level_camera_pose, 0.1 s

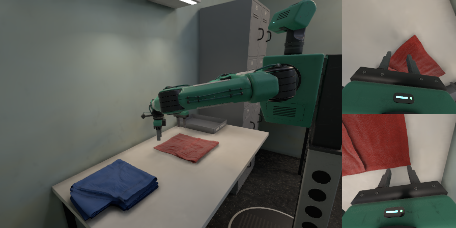R 61 486 1294, 2 100 -2, -77 3 63, 46. L -92 463 1052, -1 100 0, 7 0 100, 45. Base. Camera 572, -1 29 96, 100 4 0
R515621574502600498423503563046 L477616513499600500507500600045 B500500500

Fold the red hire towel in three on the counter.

R514622574502600497423503563043 L476617515499600500492500600045
